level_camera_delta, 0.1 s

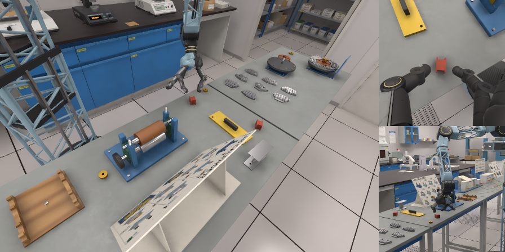R 68 550 813, 12 80 -59, -97 -3 -23, 46, tips 0 -36 176, 30 125 156, 0 33 178, -30 125 157. Camera 626, 7 71 70, 100 -9 0

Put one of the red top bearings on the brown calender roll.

R501519498500499499489t500506499i500497502m500491498r500498502
